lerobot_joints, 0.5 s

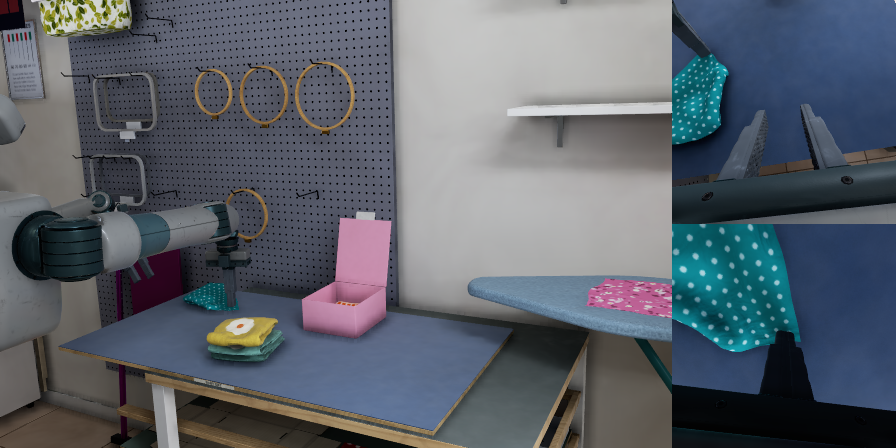R joints 87 0 -102 39 97 -80 18, 781 -22 36, 0 -1 -100, 35 -94 0, 0. L joints 67 47 -60 98 100 -80 -45, 622 179 140, -1 -57 -82, -100 1 0, 42. Torso joints 569. Base. Camera -732 -1299 657, 84 50 -20, 50 -86 -4
{"right_j1.pos": 86.8, "right_j2.pos": -0.4, "right_j3.pos": -102.4, "right_j4.pos": 38.6, "right_j5.pos": 97.4, "right_j6.pos": -79.9, "right_j7.pos": 18.5, "right_grip.pos": 0, "left_j1.pos": 67.2, "left_j2.pos": 47.1, "left_j3.pos": -59.8, "left_j4.pos": 98.0, "left_j5.pos": 100.5, "left_j6.pos": -79.6, "left_j7.pos": -45.0, "left_grip.pos": 33, "t1.pos": 569.1, "forward.pos": 0.0, "left.pos": 0.0, "turn_left.pos": 0.0}

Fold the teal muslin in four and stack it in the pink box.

{"right_j1.pos": 86.8, "right_j2.pos": -0.8, "right_j3.pos": -102.2, "right_j4.pos": 37.9, "right_j5.pos": 97.3, "right_j6.pos": -80.2, "right_j7.pos": 15.6, "right_grip.pos": 12, "left_j1.pos": 67.2, "left_j2.pos": 47.1, "left_j3.pos": -59.8, "left_j4.pos": 98.0, "left_j5.pos": 100.5, "left_j6.pos": -79.6, "left_j7.pos": -45.0, "left_grip.pos": 33, "t1.pos": 569.1, "forward.pos": 0.0, "left.pos": 0.0, "turn_left.pos": 0.0}
